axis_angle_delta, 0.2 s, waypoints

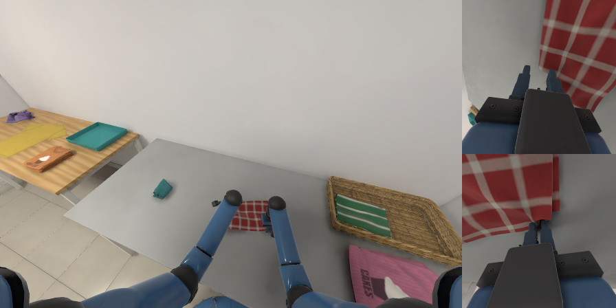R 452 -199 814, -6 0 -100, 2 -100 -1, 11. L 574 -9 883, 47 0 -88, -88 0 -47, 34. Base. Head 0 42. Camera 113 0 1656, 74 0 -67, 0 -100 0

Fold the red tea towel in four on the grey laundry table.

right position: -0.1 -0.1 -0.2; rotation: -0.01 1.00 0.00 0.7; gripper: 0.8
left position: 0.1 0.0 0.0
base: 0.0 0.0 0.0
head: 0.0 0.1
